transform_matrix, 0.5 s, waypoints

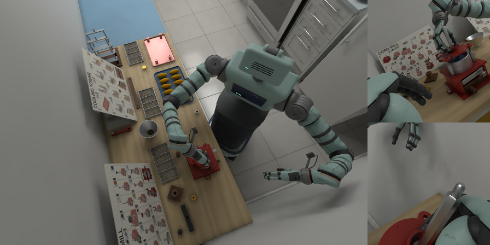R 541 -18 164, -36 14 -92, 34 94 1, 31, tips 12 11 105, 17 54 105, 3 56 105. L 438 271 182, -5 -42 -91, -75 62 -24, 63, tips 12 -2 105, 18 -77 106, 3 -77 105. Base. Camera 743 21 1047, -31 -24 -92, -55 83 -3
right matrix: -0.870 0.338 -0.360 0.541 0.306 0.941 0.143 -0.018 0.387 0.014 -0.922 0.164; gripper: 0.031; thumb: 0.012 0.011 0.105; index: 0.017 0.054 0.105; middle: 0.003 0.056 0.105
left matrix: -0.661 -0.749 -0.052 0.438 -0.668 0.618 -0.416 0.271 0.343 -0.240 -0.908 0.182; gripper: 0.063; thumb: 0.012 -0.002 0.105; index: 0.018 -0.077 0.106; middle: 0.003 -0.077 0.105
base: 0.000 0.000 0.000

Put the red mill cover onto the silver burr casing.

right matrix: -0.870 0.338 -0.360 0.541 0.307 0.941 0.142 -0.018 0.387 0.013 -0.922 0.160; gripper: 0.016; thumb: 0.015 0.039 0.098; index: 0.017 0.038 0.099; middle: 0.003 0.045 0.101
left matrix: -0.661 -0.749 -0.051 0.438 -0.668 0.618 -0.415 0.271 0.342 -0.240 -0.908 0.182; index: 0.018 -0.078 0.105
